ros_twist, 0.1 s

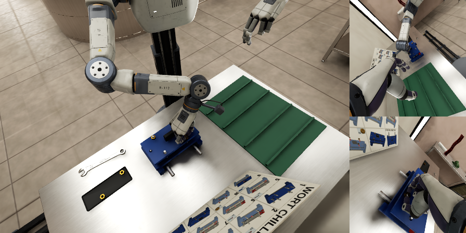R 551 -90 87, 0 1 -100, 49 -87 0, 4, tips 17 32 107, 18 60 108, 6 43 66, -10 40 59, -21 40 54. L 388 244 347, 0 0 -100, -37 93 0, 70, tips 15 -5 125, 24 -89 125, 6 -89 125, -10 -40 66, -22 -40 59. Base. Camera 898 -171 745, -57 9 -82, 29 95 -10

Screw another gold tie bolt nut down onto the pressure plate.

right_twist: {linear: {x: -0.005, y: 0.007, z: 0.000}, angular: {x: 0.03, y: 0.03, z: -1.15}}
right_gripper: {position: 0.000}
right_thumb: {thumb_x: -0.001, thumb_y: -0.010, thumb_z: 0.000}
right_index: {index_x: -0.001, index_y: 0.010, index_z: 0.005}
right_middle: {middle_x: 0.000, middle_y: 0.000, middle_z: 0.000}
right_ring: {ring_x: 0.000, ring_y: 0.000, ring_z: 0.000}
right_little: {little_x: -0.003, little_y: 0.007, little_z: -0.014}
left_twist: {linear: {x: 0.000, y: 0.000, z: 0.000}, angular: {x: 0.00, y: 0.00, z: 0.00}}
left_gripper: {position: 0.070}
left_thumb: {thumb_x: 0.000, thumb_y: 0.000, thumb_z: 0.000}
left_index: {index_x: 0.000, index_y: 0.000, index_z: 0.000}
left_middle: {middle_x: 0.000, middle_y: 0.000, middle_z: 0.000}
left_ring: {ring_x: 0.000, ring_y: 0.000, ring_z: 0.000}
left_little: {little_x: 0.000, little_y: 0.000, little_z: 0.000}
cmd_vel: {linear: {x: 0.000, y: 0.000}, angular: {z: 0.00}}
